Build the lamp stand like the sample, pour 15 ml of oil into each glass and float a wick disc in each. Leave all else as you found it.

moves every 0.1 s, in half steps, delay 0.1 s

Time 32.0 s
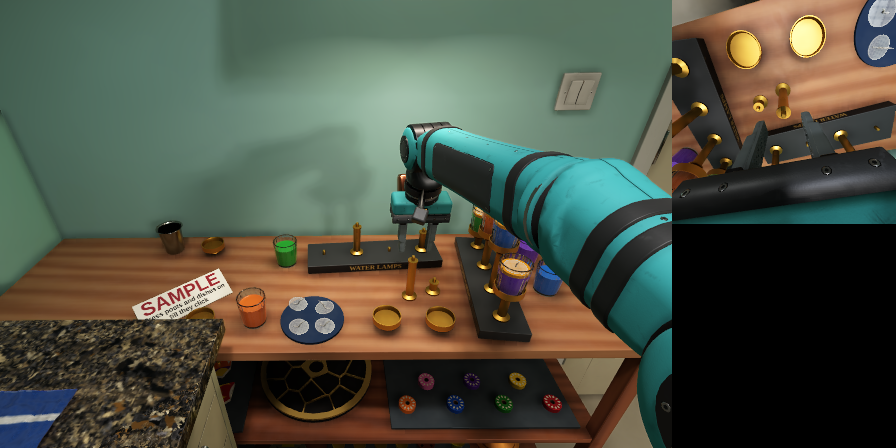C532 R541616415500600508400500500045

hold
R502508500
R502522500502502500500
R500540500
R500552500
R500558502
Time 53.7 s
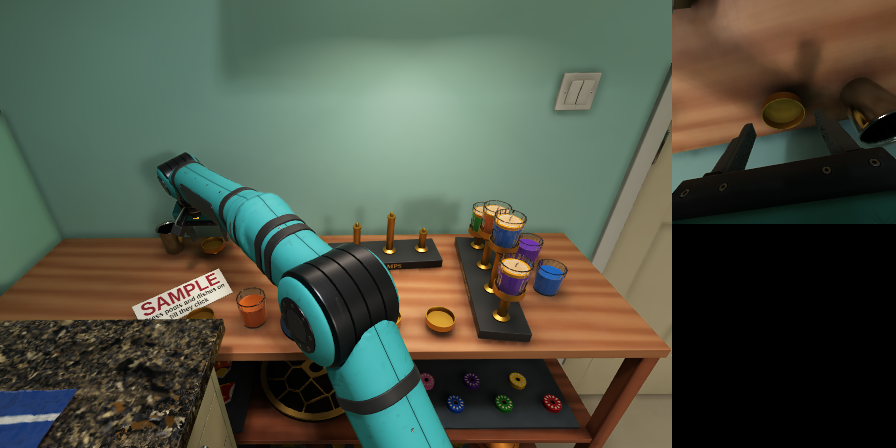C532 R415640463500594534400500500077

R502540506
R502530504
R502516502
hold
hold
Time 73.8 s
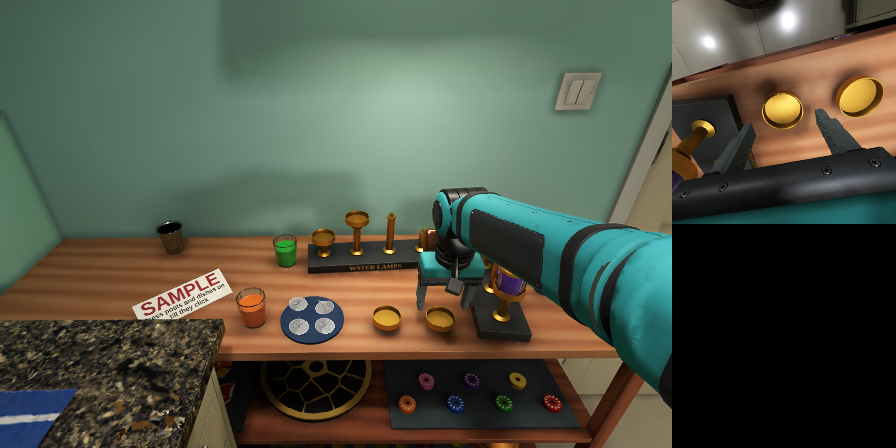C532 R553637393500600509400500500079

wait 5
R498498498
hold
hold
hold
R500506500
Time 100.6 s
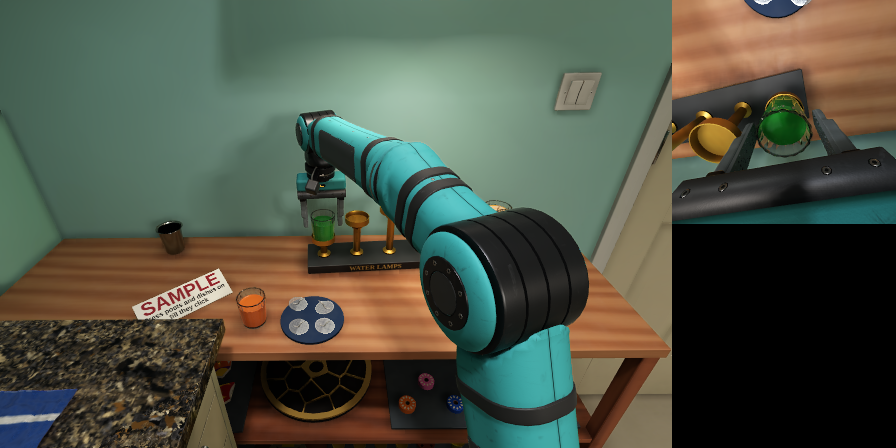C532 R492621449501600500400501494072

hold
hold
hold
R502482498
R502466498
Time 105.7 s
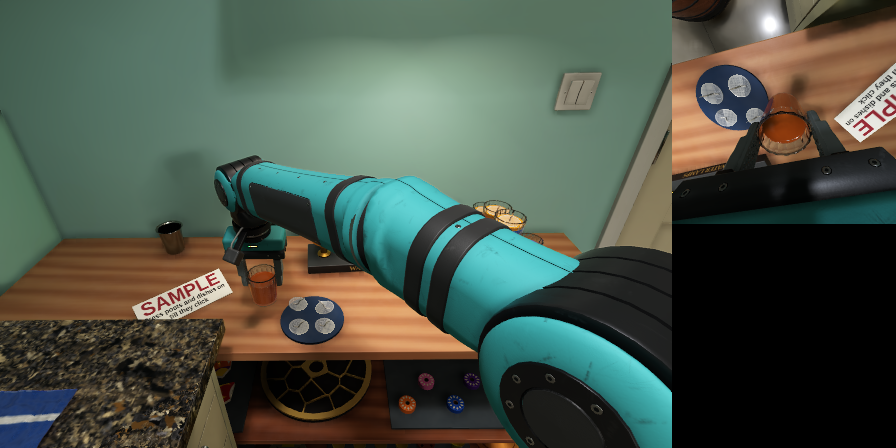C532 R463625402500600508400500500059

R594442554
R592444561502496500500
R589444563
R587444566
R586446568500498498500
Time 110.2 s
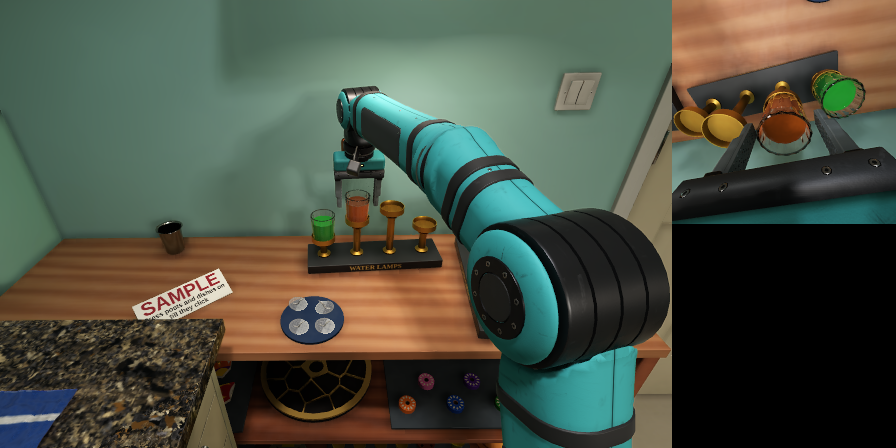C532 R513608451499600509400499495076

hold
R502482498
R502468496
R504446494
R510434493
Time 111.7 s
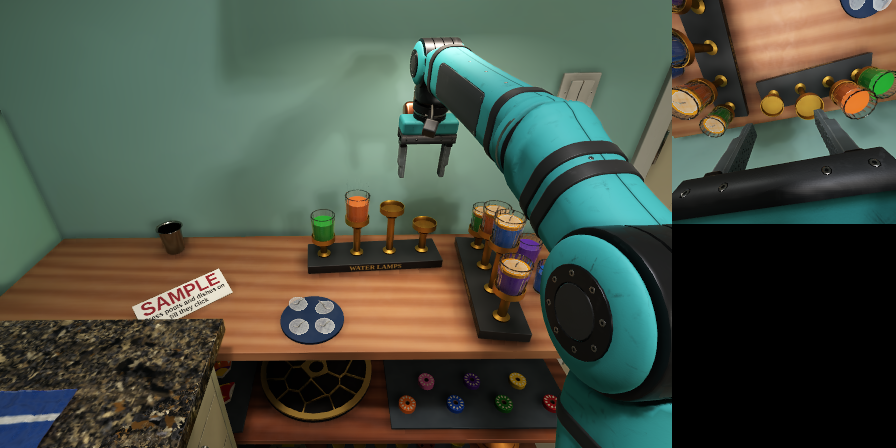C532 R549585441498600509400499496076

R633486481
R633488484500502498500
R632490486500504498500
R634494490
R634500493
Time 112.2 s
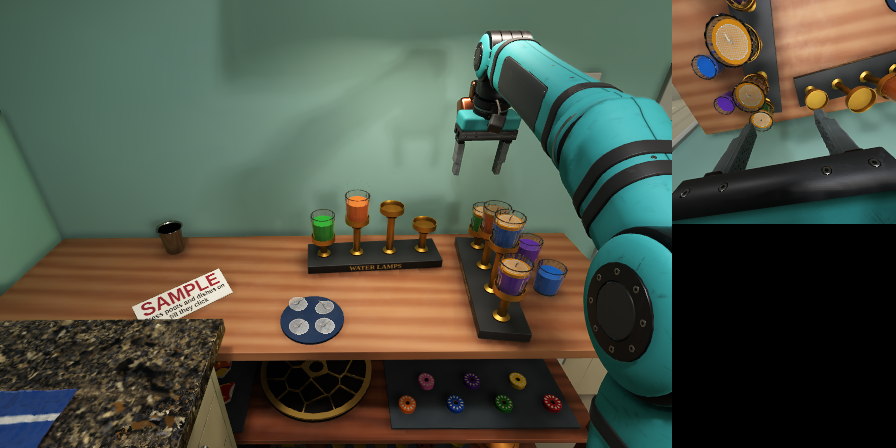C532 R578583438499600509400499498076

R632506496
R630520500500502498500
R624534502500502498503
R610552507
R592566513500502500500
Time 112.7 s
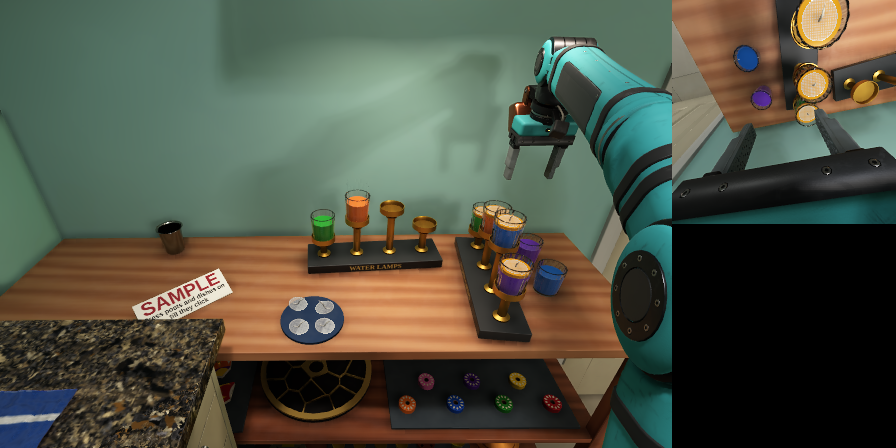C532 R606587438500600509400500499079

R568586518
R548602522
R532614526
R520618526
R514614524
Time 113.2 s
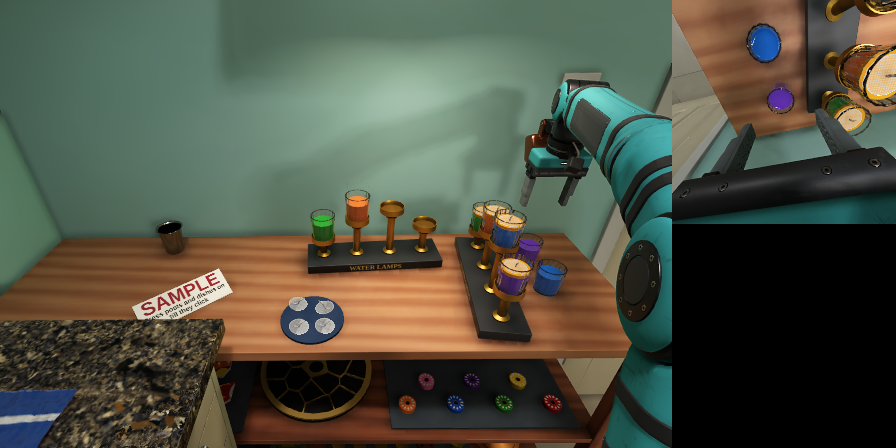C532 R619605443499600509400499500079

R510602520
R506576512
R502554506
R500530502
hold
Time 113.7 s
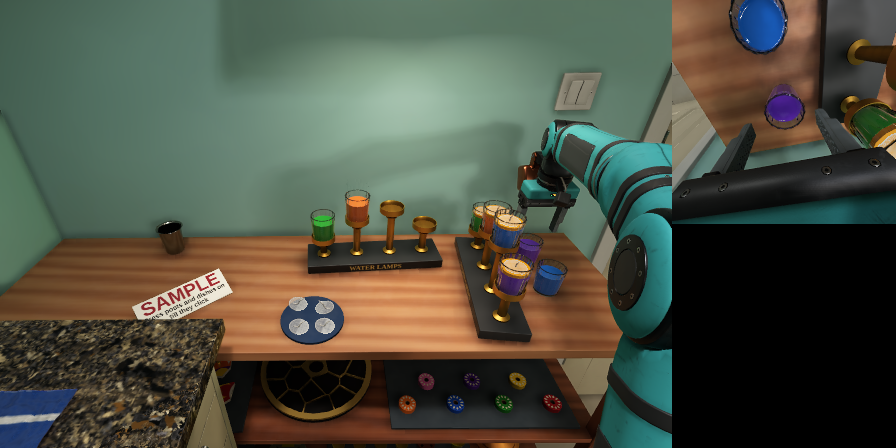C532 R621627447499600509400499500079

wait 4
R496496498
R494496498
hold
hold
hold
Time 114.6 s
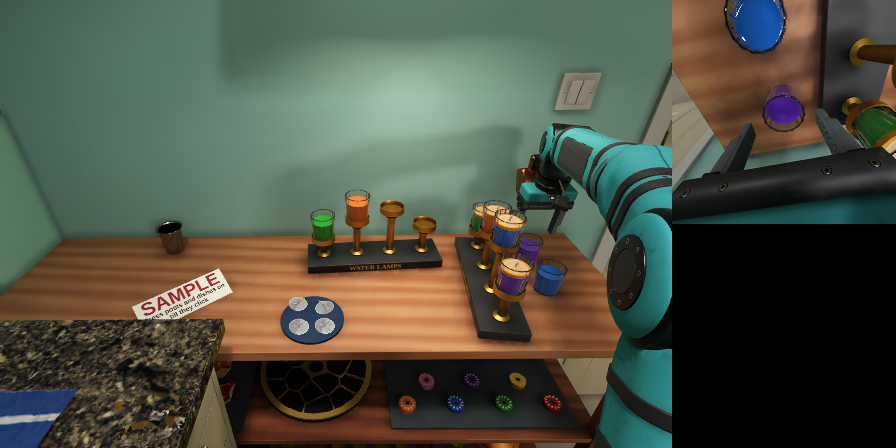C532 R621628447499600509400499500079

R498508498
R498522498
R498540498500500498500
R498550500
R498546500
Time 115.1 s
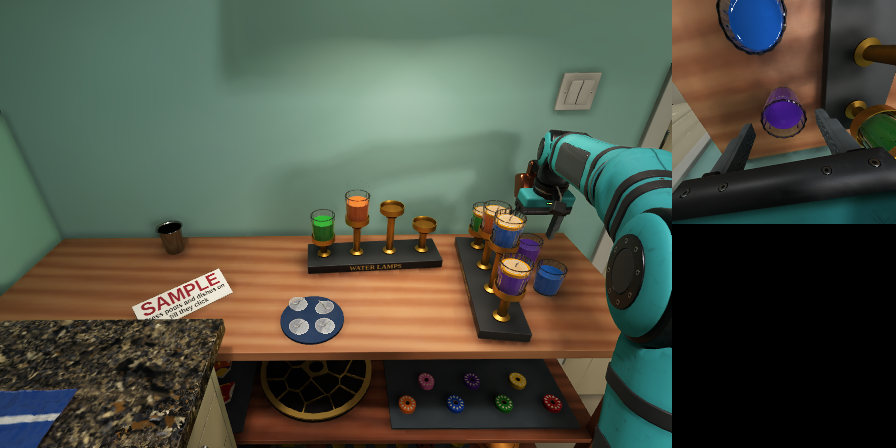C532 R621633447500600509400500500079

R498536500
R498520498
hold
hold
R498498498500502500475
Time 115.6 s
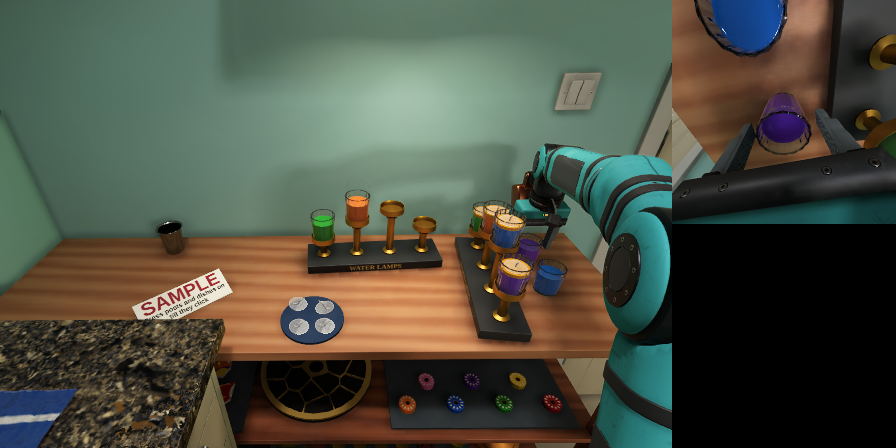C532 R621639447500600509400500500079

hold
hold
hold
hold
R500496498
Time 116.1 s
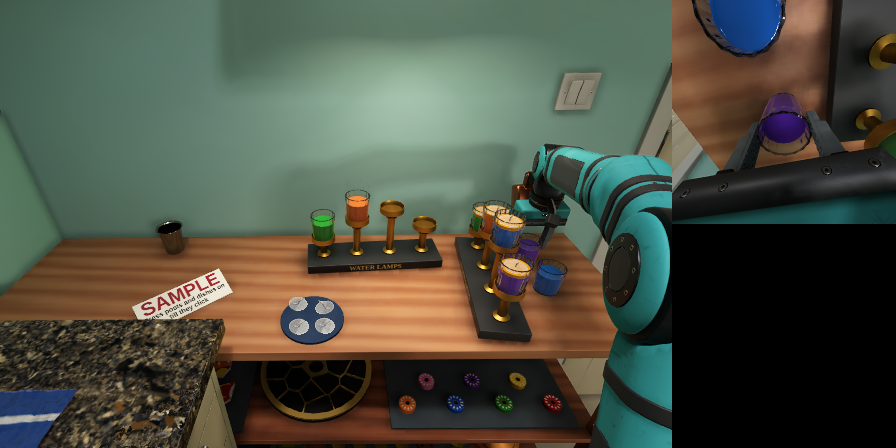C532 R621639447500600509400500501058

hold
hold
hold
R498484498
R498468498
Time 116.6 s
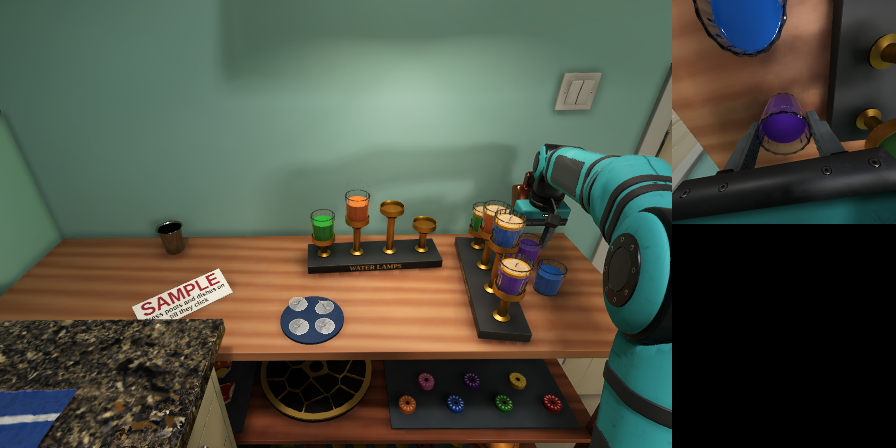C532 R621639447500600509400500501058

R498444498
R496426496
R492404494
R486388492
R478380488500498500500
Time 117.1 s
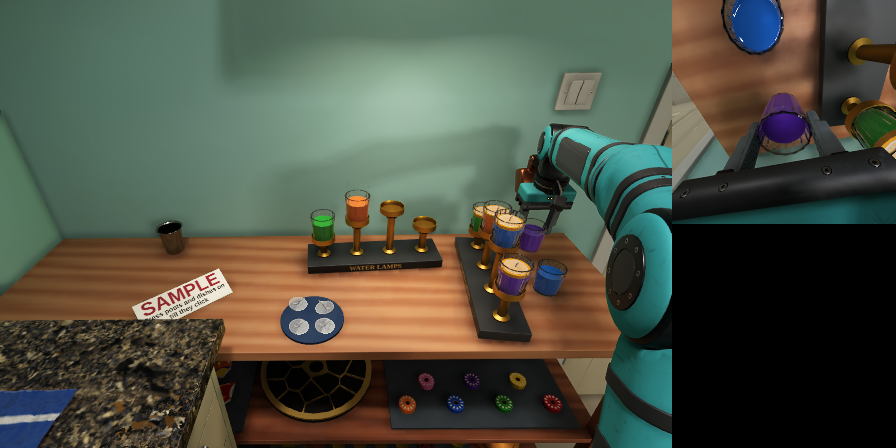C532 R620628447500600509400500501058

R470378484
R462380482
R454380480
R450382478
R444386478500498500500
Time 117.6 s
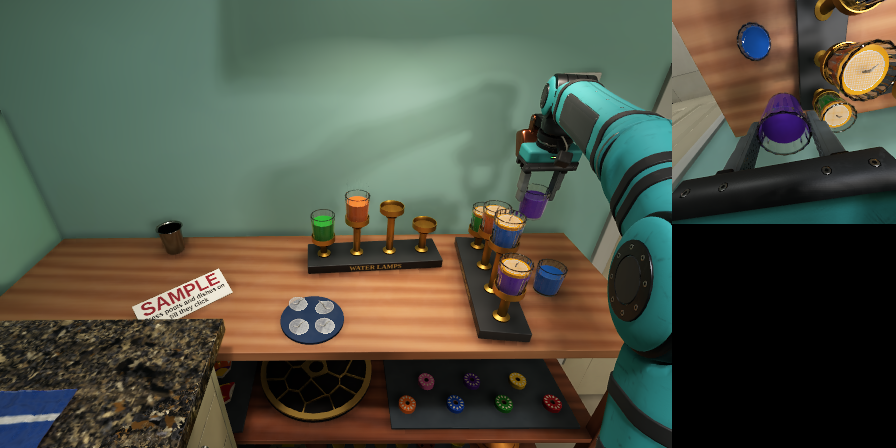C532 R613600444500600509400500500058

R436390478
R430394480500498500500
R422408484500498500500
R418426489
R414452495500498500500
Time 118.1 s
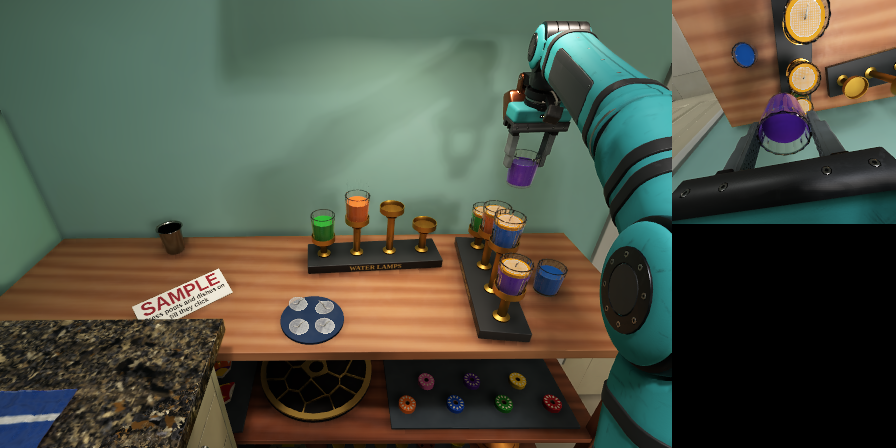C532 R599578440500600509400500499058

R412472501
R406494507500496500500
R402510512
R399532522
R401552527500498502500
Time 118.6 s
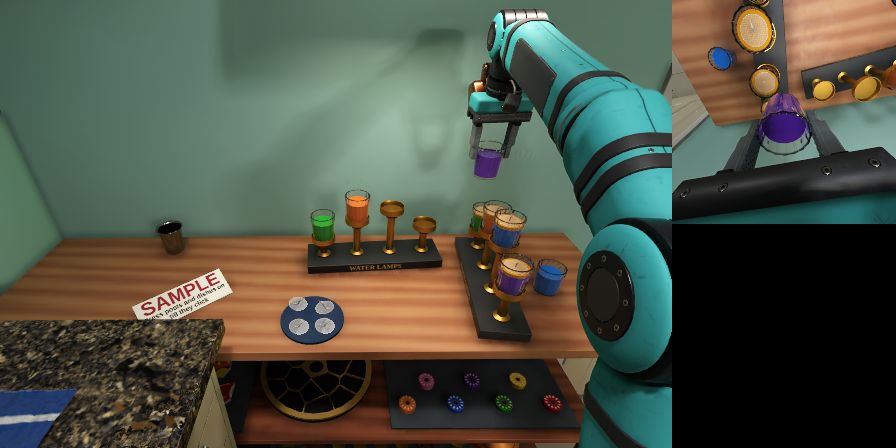C532 R579576442501600509400501497058

R409570533
R419582537502498500500
R429588535502498500500
R437588534
R451580526500498502500
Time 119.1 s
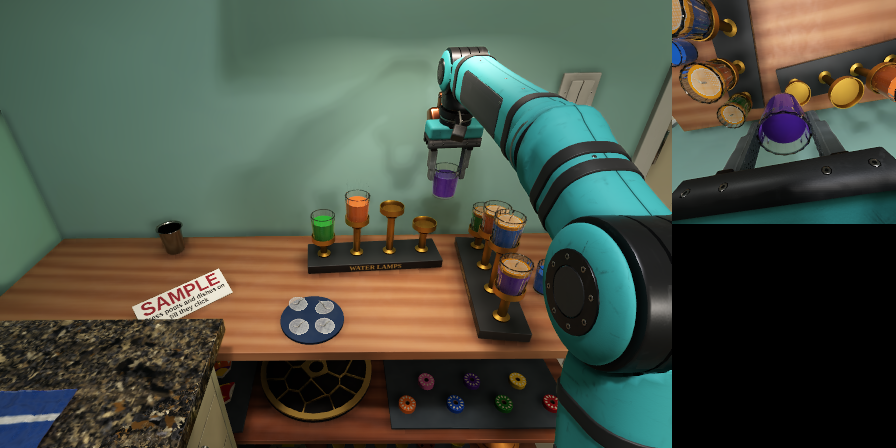C532 R561592450500600509400501495058

R463570520
R477556511500498500500
R488540505
R494520500
hold
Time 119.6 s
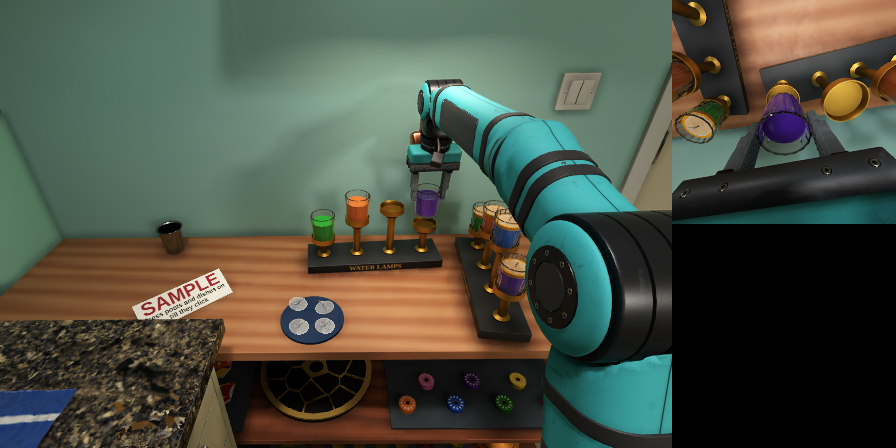C532 R555606453500600509400501494058

hold
R500498498
hold
hold
R500496498
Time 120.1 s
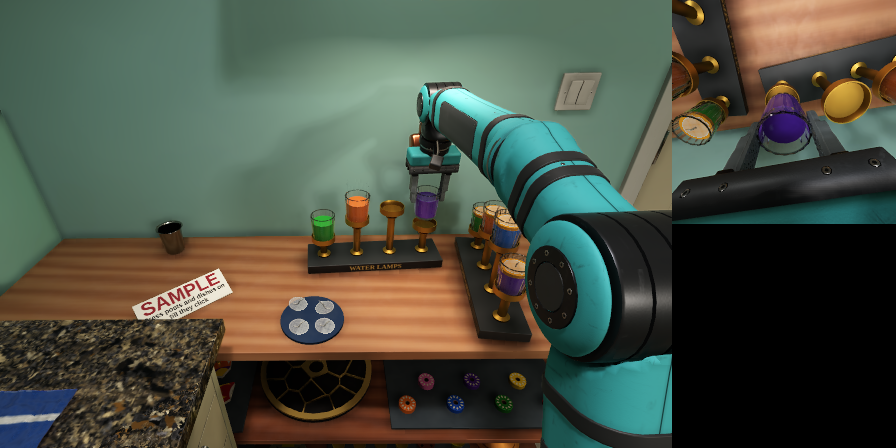C532 R555607453500600509400501494058

hold
R502496498
hold
hold
hold
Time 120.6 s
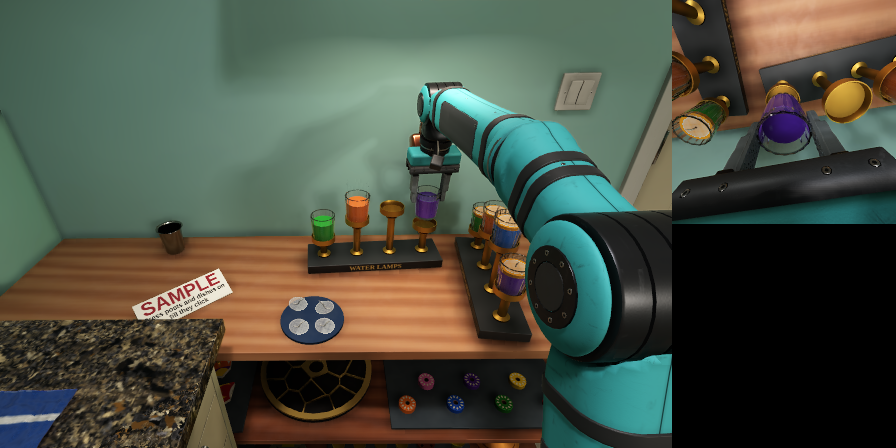C532 R555607453500600509400500494058

R500504498
R500512498
R500520498
R500522498
R500522498
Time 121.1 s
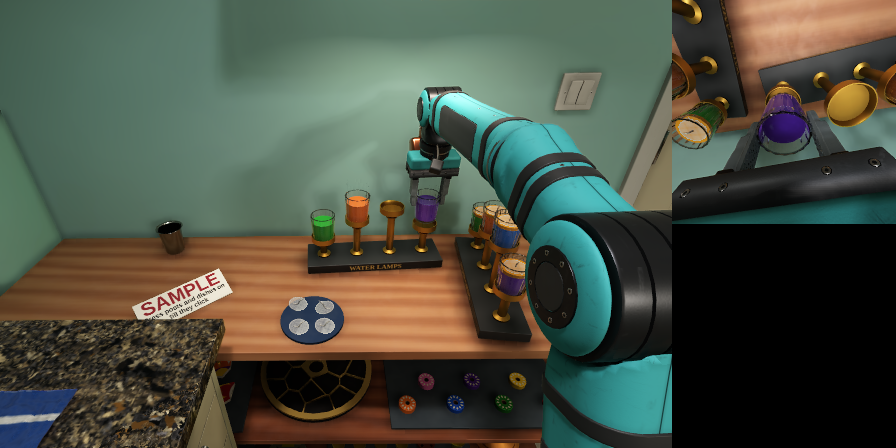C532 R555610453500600509400501494058

R500522498
R500518496
R500512496
R500504498
hold
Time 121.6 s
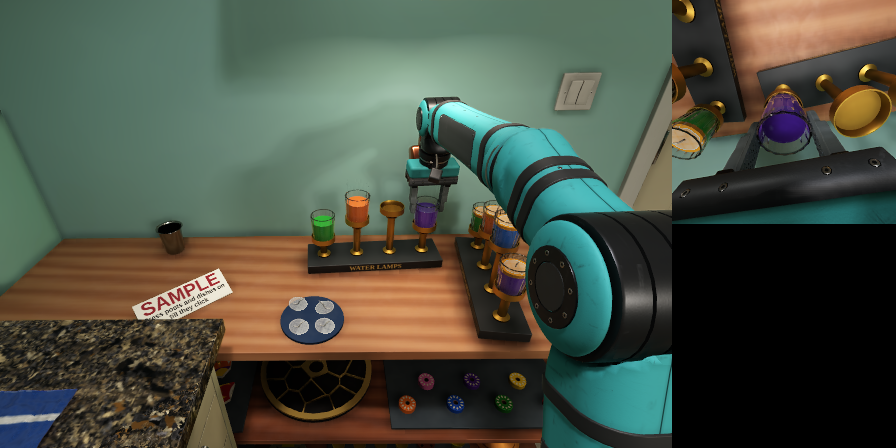C532 R555614453500600509400500494058

hold
R500502498500500500514
hold
R500500498
hold
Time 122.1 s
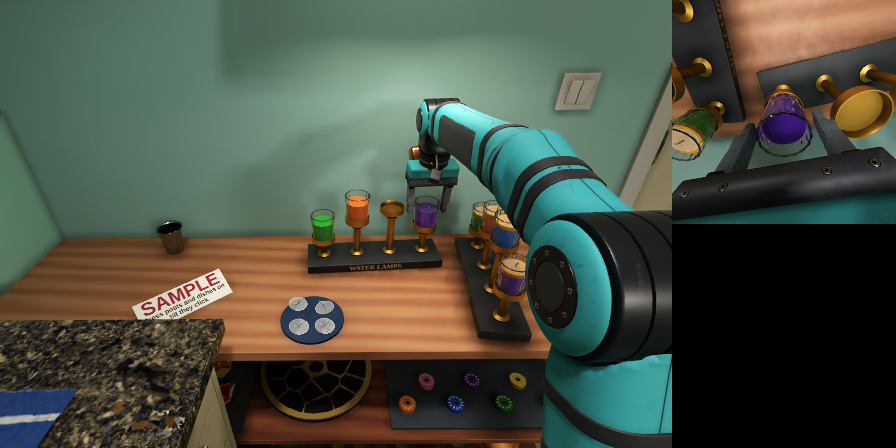C532 R555615453500600508400500494072

hold
hold
R498484492
R499468484
R502444472
R508430464
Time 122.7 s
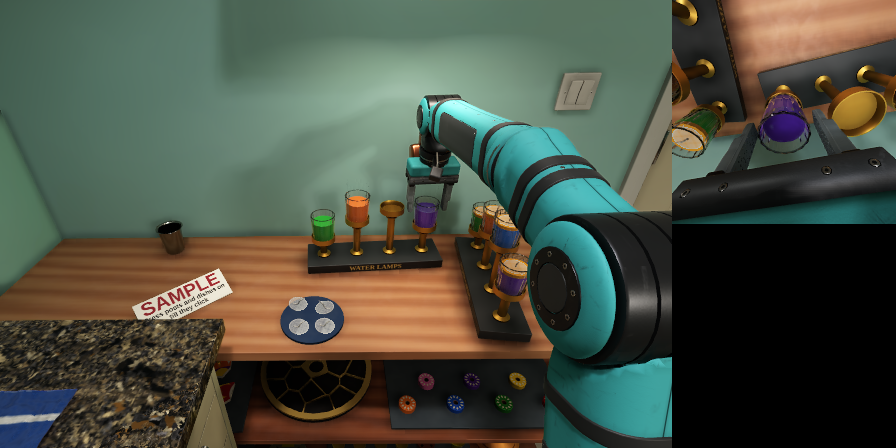C532 R555612452500600509400500494072

R524422457
R545420452500502500500
R571424450
R591430451500504500503
R605440451
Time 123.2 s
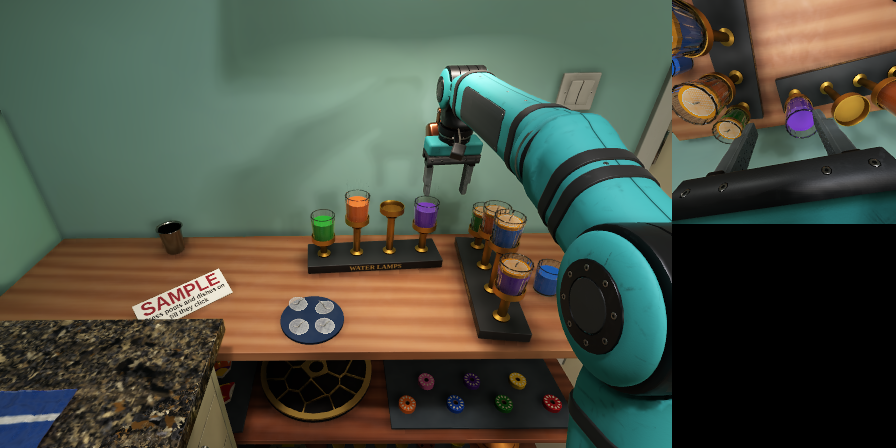C532 R563596443500600509400500495072

R612450451
R616460451500502500500
R620468449500504500500
R622480448
R622488450500504498500
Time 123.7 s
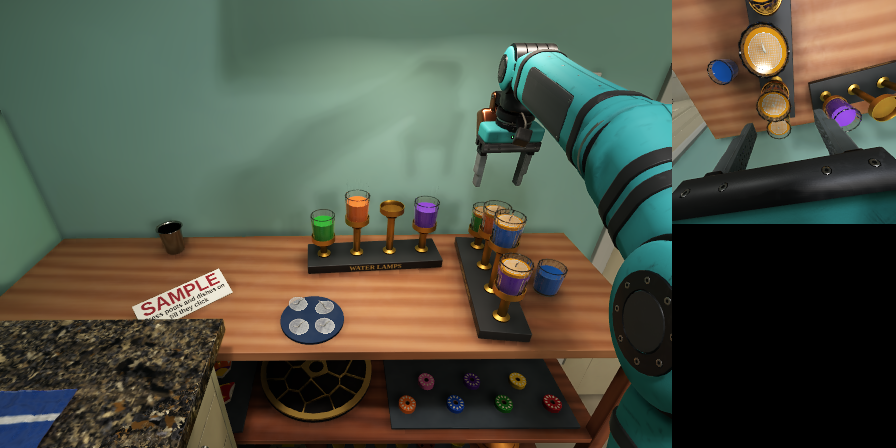C532 R588587433499600509400500497075

R617502451500504498500
R613516452500504498503
R599536457
R582554465500502500500
R560578472
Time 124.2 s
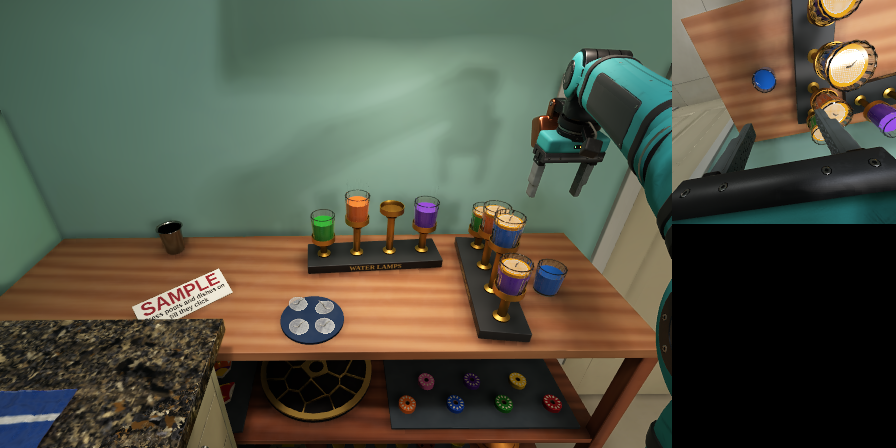C532 R612590423500600509400500500078

R544596480
R528612486
R516620490
R510616494
R506604496
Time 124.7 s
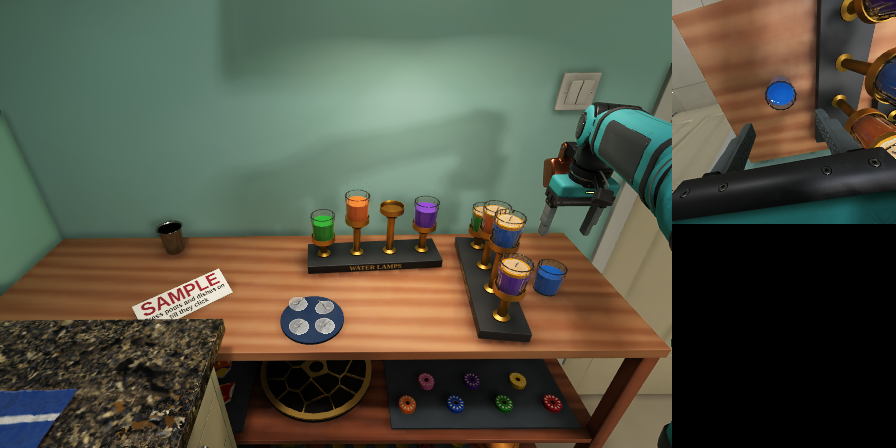C532 R621613420499600509400499500078

R504578496
R500554496
R498528498
hold
hold
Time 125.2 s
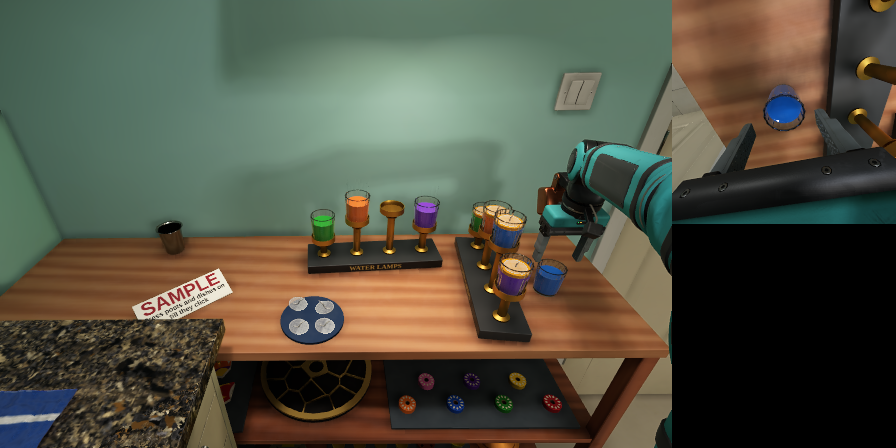C532 R622627419500600509400500500078

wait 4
R498498498
R496498498
hold
hold
hold
R498510498
R498522498
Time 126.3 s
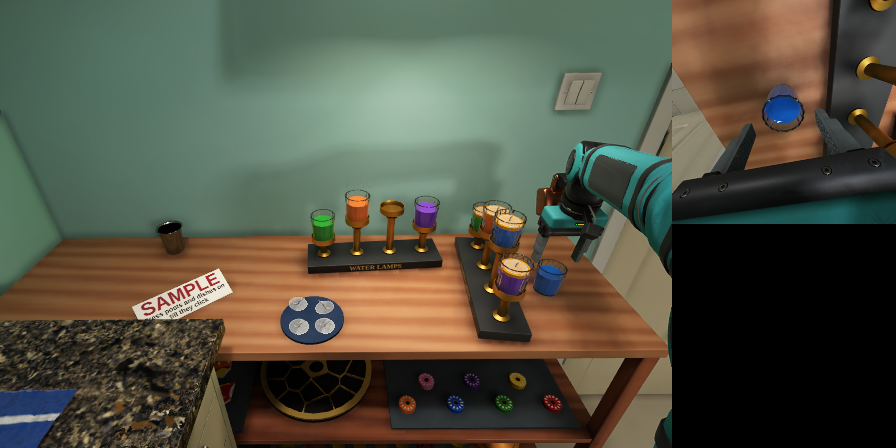C532 R621628420500600509400500500078

R498540498
R500548498500502498500
R500546498
R498538498
R498522498500500500500
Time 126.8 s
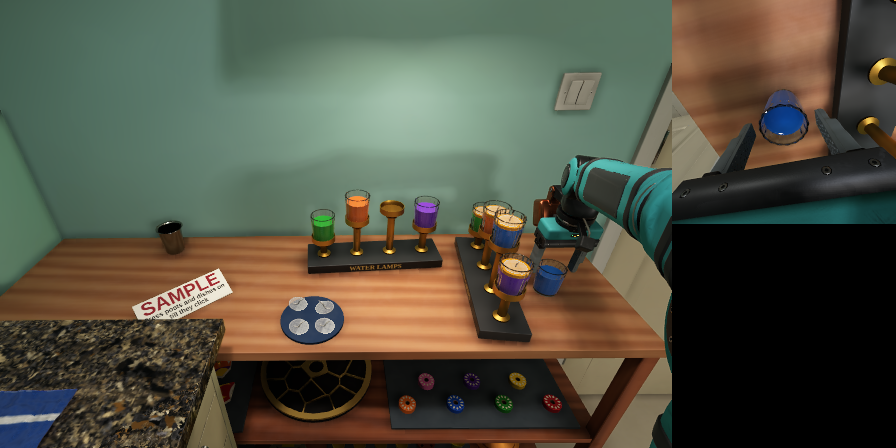C532 R621636420500600509400500501078

hold
hold
R498496498500500500476
hold
hold
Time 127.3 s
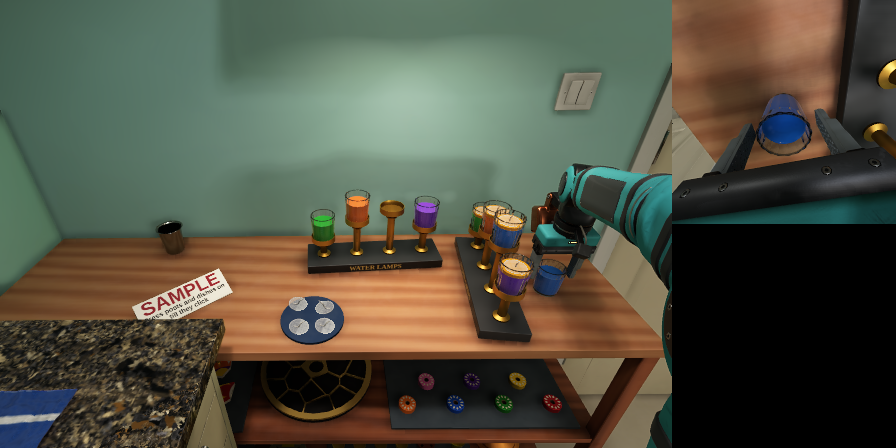C532 R621639420500600509400500501070

hold
hold
hold
hold
hold
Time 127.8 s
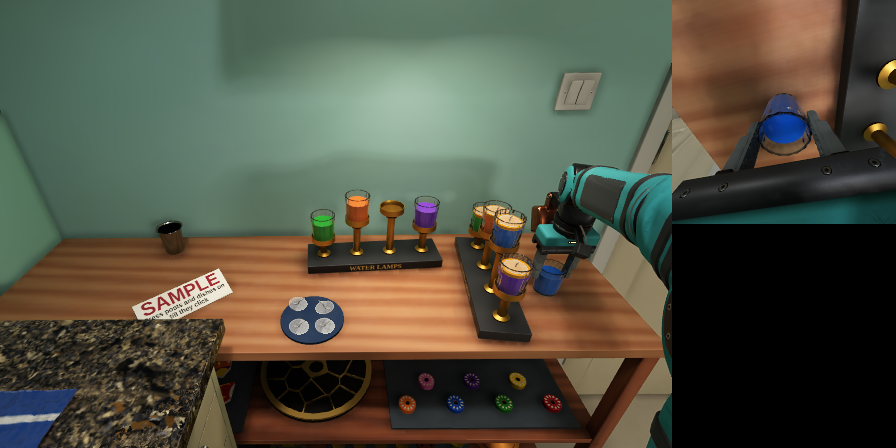C532 R621639420500600509400500501059

hold
hold
hold
hold
R500484498
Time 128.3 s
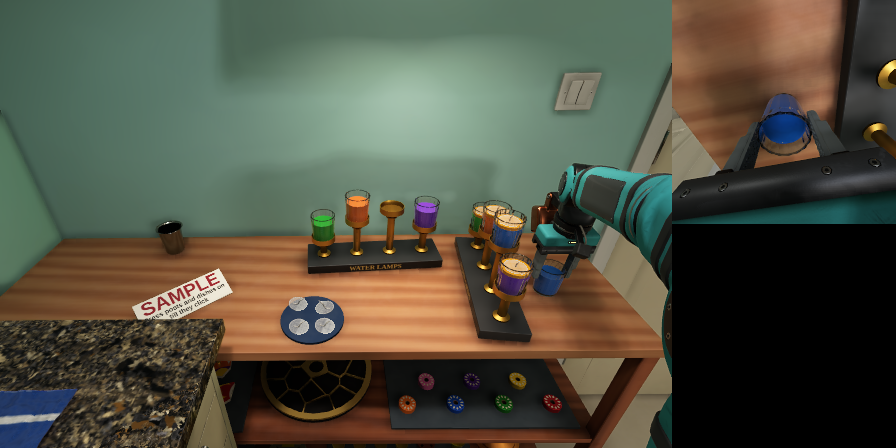C532 R621639420500600509400500501059

R498470498
R498448498
R496428498
R496408500
R496392500
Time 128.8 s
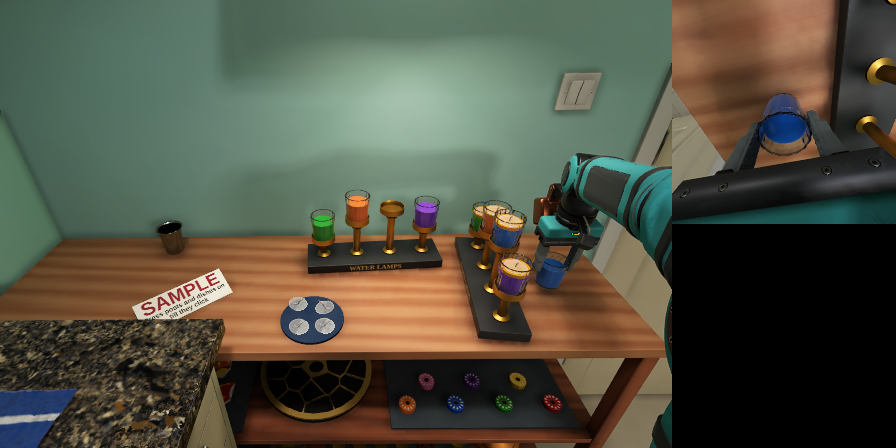C532 R621632420500600509400500501059

R494380500
R494374498
R492374498
R490374500
R484376504
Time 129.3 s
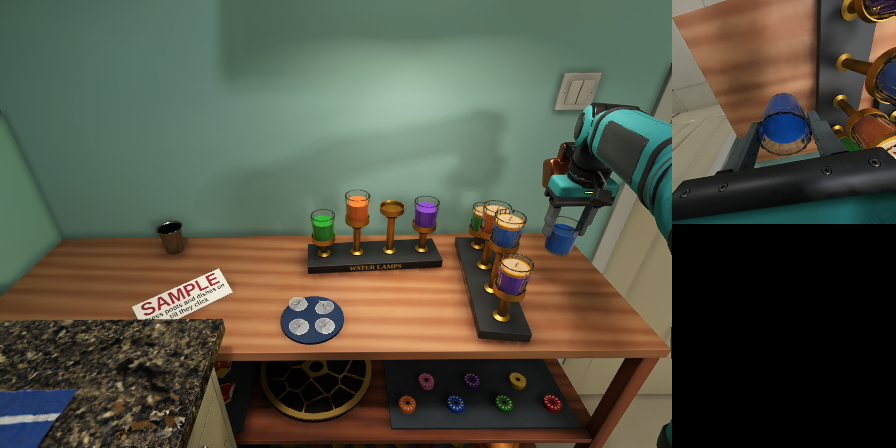C532 R620608420500600509400500501059

R476380506
R462390510500498500500
R450402515
R434420523
R424434526
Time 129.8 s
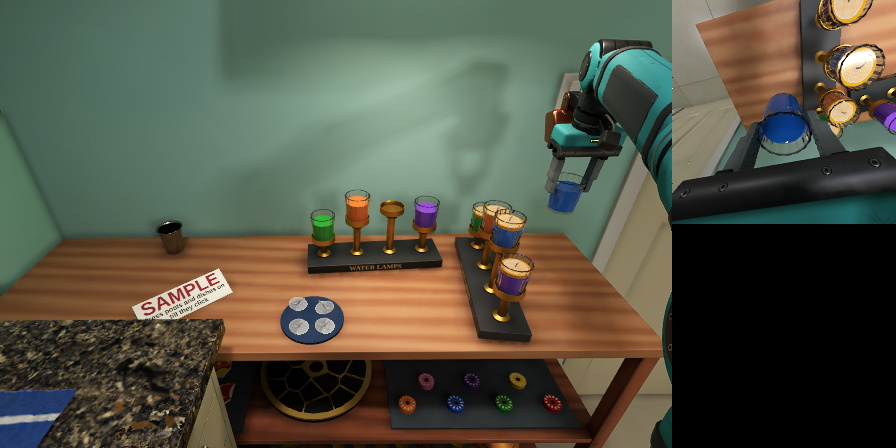C532 R615584422500600509400500500059

R408452532500498500500
R396466536
R388480538500498500500
R384492539500498500500
R384498539
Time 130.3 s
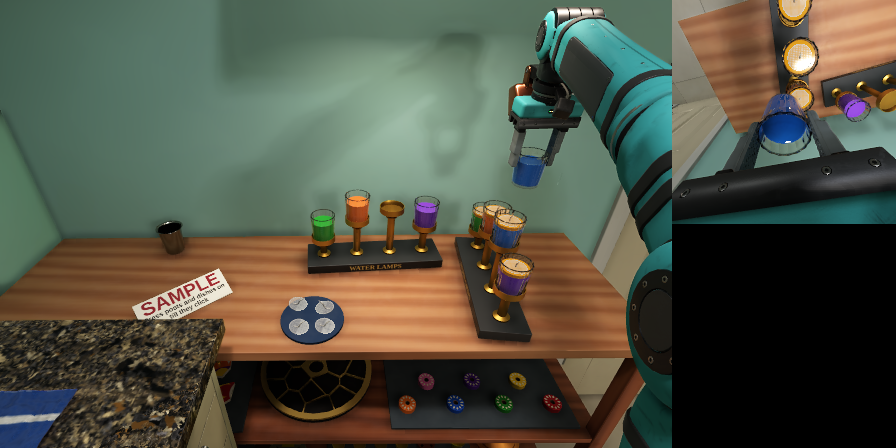C532 R595574429501600508400501499059

R382504541500496502500
R384510541
R383514540
R385518539502498500500
R387524539
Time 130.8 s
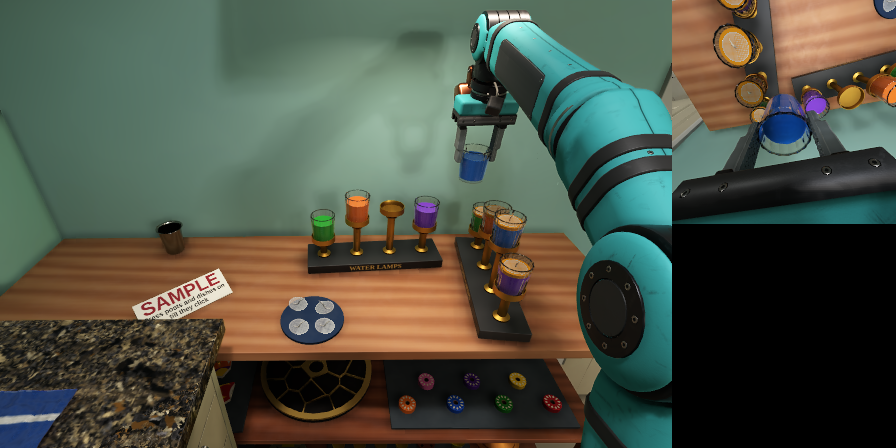C532 R570576439500600508400500497059

R389532539502496500500
R391536539
R397542536
R404546534500498502500
R421548527
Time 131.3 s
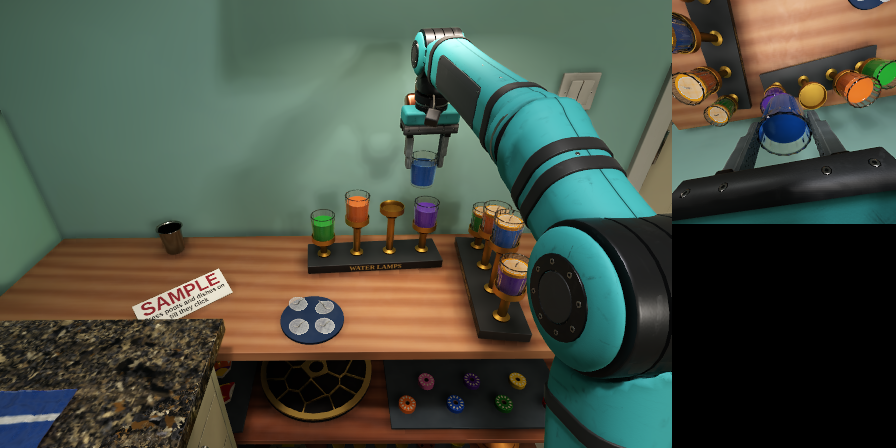C532 R546583447501600509400501496059

R437546519
R459540512
R478530505
R492518502
hold
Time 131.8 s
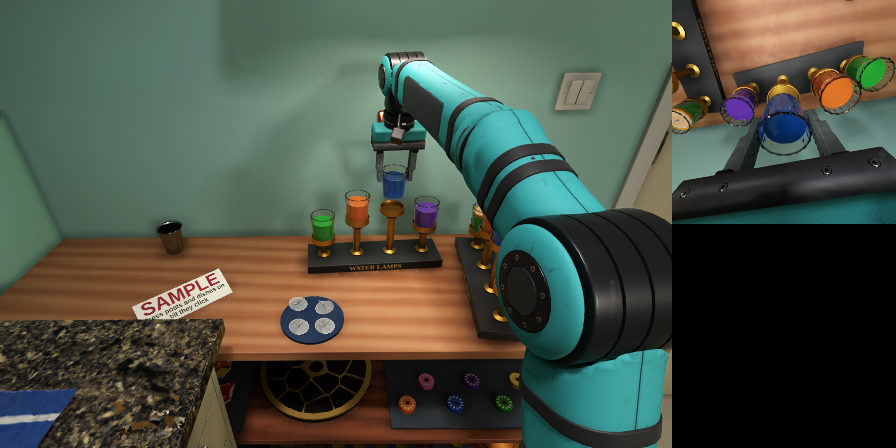C532 R534593452500600509400500495059

hold
hold
hold
hold
R502496498
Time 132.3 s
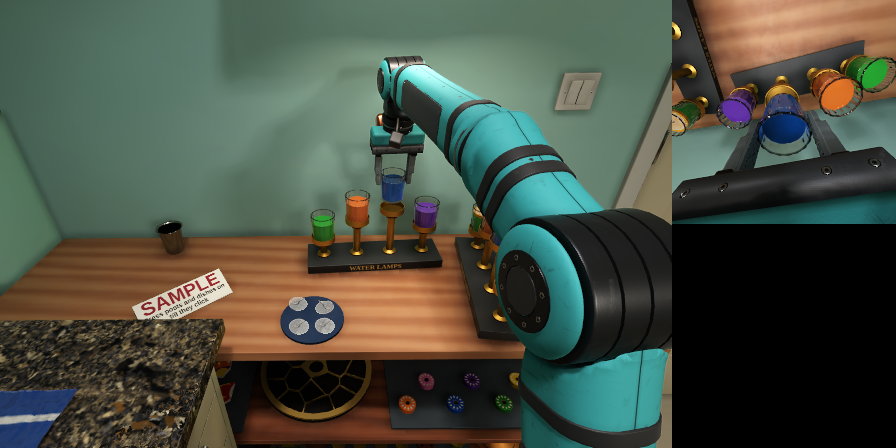C532 R533595452500600509400500495059

R504496498
hold
hold
hold
R500504496
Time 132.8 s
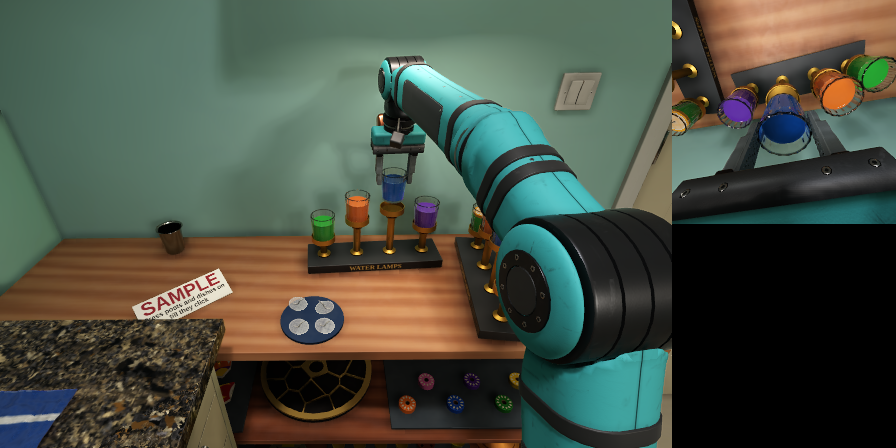C532 R534594452500600509400500495059

R500512496
R500520496
R500524496
R500526498
R500522498
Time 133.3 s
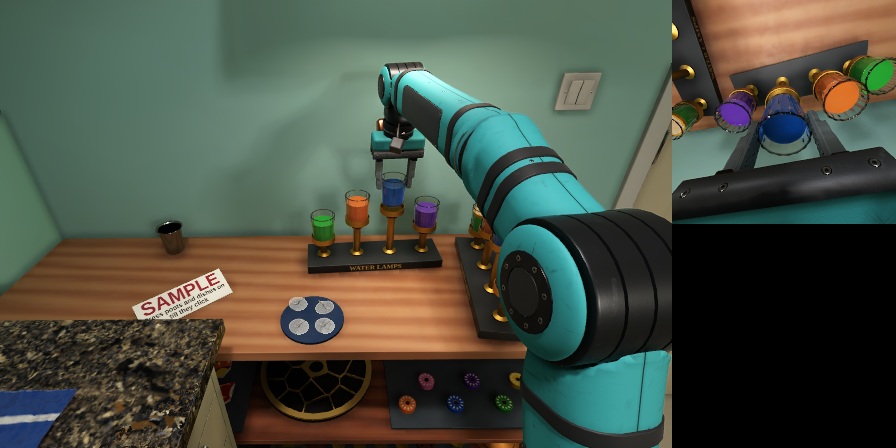C532 R534598452500600509400500495059

R502518498
R502512498
hold
hold
R500496498
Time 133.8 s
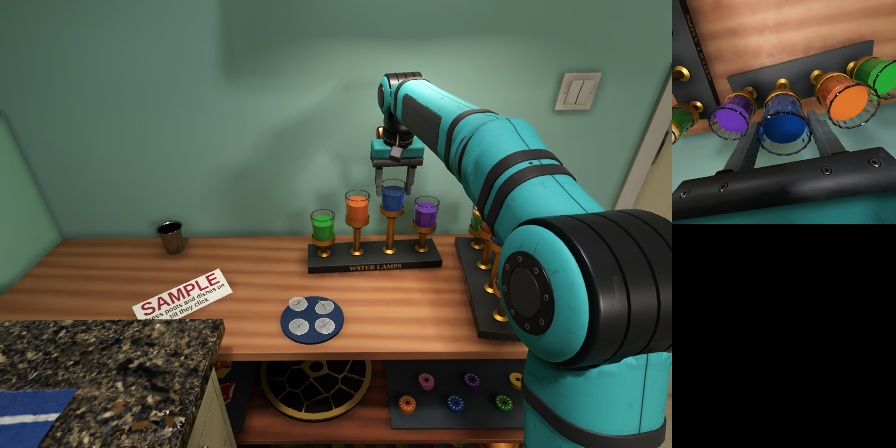C532 R534602452500600509400500495059

hold
hold
hold
R500498498500500500514
hold
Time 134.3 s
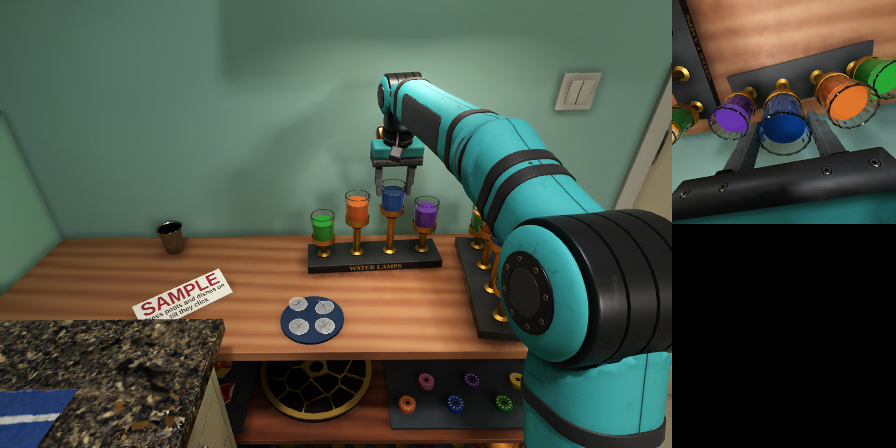C532 R534602452500600509400500495059

hold
hold
hold
hold
R502486492
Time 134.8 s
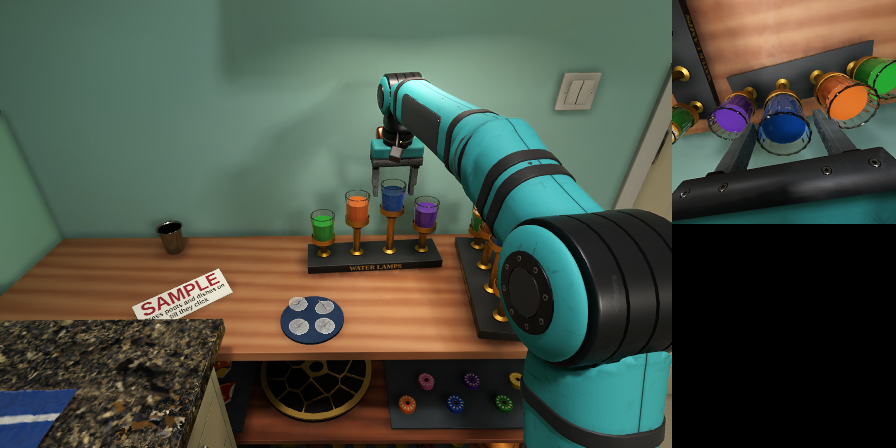C532 R534602452500600508400500495073

R501470482
R502446470
R500430462
R496432464502500500500
R489444471
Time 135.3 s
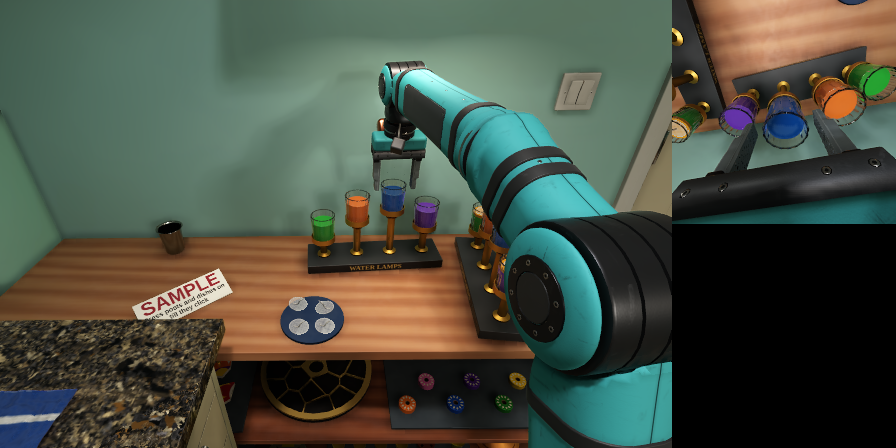C532 R534595448500600509400500495073

R479466483504500500500
R464486494506498500500
R442502501510498501500
R418510506514498501503
R395514508518500501500
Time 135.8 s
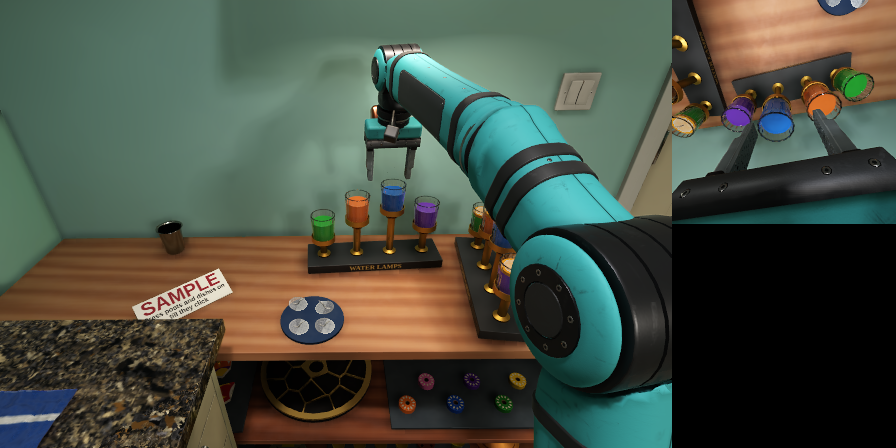C532 R528588445499599512400500494073

R379516509522500501500
R371516510522498503500
R369516510524498503504
R367516510524498503500
R367516512524498502500
